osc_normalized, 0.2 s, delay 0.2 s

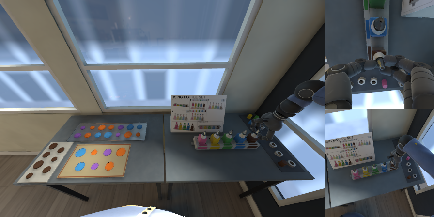R 704 -502 916, 9 5 -100, 98 17 10, 11, tips 0 -19 158, 15 18 160, -15 11 160. Base. Camera 137 11 1526, 73 17 -66, 23 -97 -1

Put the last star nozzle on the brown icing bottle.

[0.000, 0.000, 0.000, 0.000, 0.000, 0.000, 0.58, 0.000, -0.005, 0.004, 0.000, 0.001, 0.001, 0.000, 0.036, 0.000, 0.000, 0.000, 0.000]
